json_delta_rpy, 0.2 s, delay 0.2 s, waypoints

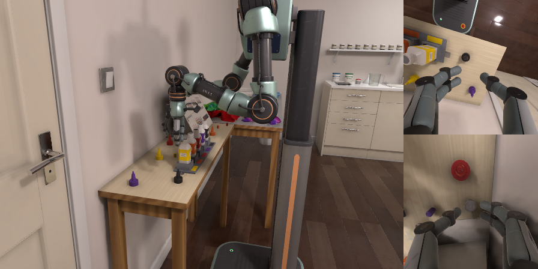R 535 -262 50, 10 0 -100, 100 0 10, 33, tips 0 -26 145, 12 25 146, -12 25 146. L 328 254 183, 0 0 -100, -22 98 0, 34, tips 0 26 145, 12 -25 146, -12 -25 146. Base. Camera -4 1244 513, 23 -93 -28, -97 -24 2

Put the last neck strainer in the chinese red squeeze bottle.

{"right": {"position": {"x": 0.6, "y": -0.3, "z": -26.6}, "rotation": {"roll": -0.1, "pitch": -0.3, "yaw": 0.2}, "thumb": {"thumb_x": 0.0, "thumb_y": 0.4, "thumb_z": -0.2}, "index": {"index_x": 0.0, "index_y": 0.1, "index_z": -0.1}, "middle": {"middle_x": 0.0, "middle_y": 0.1, "middle_z": -0.1}}, "left": {"position": {"x": -0.1, "y": -0.3, "z": 0.1}, "rotation": {"roll": -0.1, "pitch": -0.8, "yaw": 0.0}, "thumb": {"thumb_x": 0.0, "thumb_y": 0.6, "thumb_z": -0.1}, "index": {"index_x": 0.0, "index_y": -0.1, "index_z": 0.0}, "middle": {"middle_x": 0.0, "middle_y": -0.4, "middle_z": -0.1}}, "base": {"forward": 0.1, "left": -0.5, "turn_left": 0.0}}
